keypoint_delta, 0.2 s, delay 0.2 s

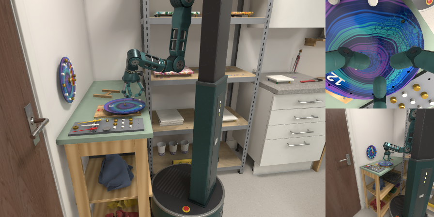R -176 383 1127, 0 100 1, 44 1 -90, 30, tips 0 -23 137, 20 12 137, -20 12 137. Base. Camera 1330, 0 38 93, 100 0 0

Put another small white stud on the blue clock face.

R509501395492501485513500511t500500499i500500500m500500500 B500500500
